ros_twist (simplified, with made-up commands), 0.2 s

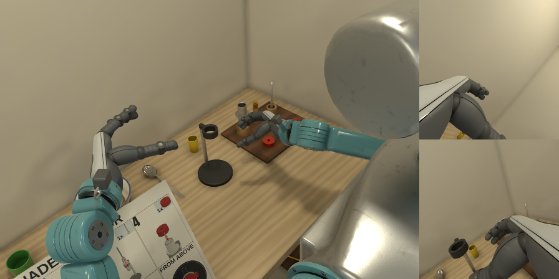R 533 -215 185, 69 53 -49, 61 -79 0, 68, tips 15 4 125, 24 84 126, 6 88 125. L 447 114 457, -4 -100 -5, -99 5 -12, 96, tips 15 12 123, 21 -106 124, 4 -106 125. Base. Camera -16 375 857, 58 -49 -65, -71 -70 -10

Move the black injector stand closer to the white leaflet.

right_twist: {linear: {x: 0.091, y: 0.059, z: -0.051}, angular: {x: -0.12, y: 0.21, z: -0.94}}
right_gripper: {position: 0.053}
right_thumb: {thumb_x: 0.001, thumb_y: 0.040, thumb_z: -0.001}
right_index: {index_x: 0.000, index_y: -0.028, index_z: 0.000}
right_middle: {middle_x: 0.005, middle_y: -0.036, middle_z: 0.000}
left_twist: {linear: {x: 0.000, y: 0.000, z: 0.000}, angular: {x: 0.00, y: 0.00, z: 0.00}}
left_gripper: {position: 0.096}
left_thumb: {thumb_x: 0.000, thumb_y: 0.000, thumb_z: 0.000}
left_index: {index_x: 0.000, index_y: 0.000, index_z: 0.000}
left_middle: {middle_x: 0.000, middle_y: 0.000, middle_z: 0.000}
cmd_vel: {linear: {x: 0.000, y: 0.000}, angular: {z: 0.00}}
